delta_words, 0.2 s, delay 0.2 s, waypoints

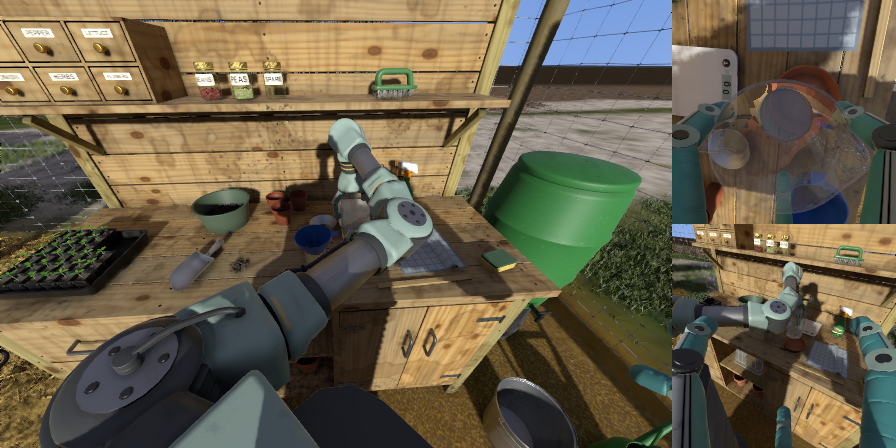R 273 156 94, -49 21 85, 83 40 38, 142, tips 0 -82 147, 71 41 147, -71 41 147. L 69 379 605, 18 97 14, 62 0 -78, 111, tips 0 64 147, 55 -33 147, -53 -31 147. Camera 558, 0 58 81, 100 0 0

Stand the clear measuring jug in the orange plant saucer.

R right 0 L right 24 down 11 near 16 tipnear 4 cw 1 close 15t501479501i465522496m534519495
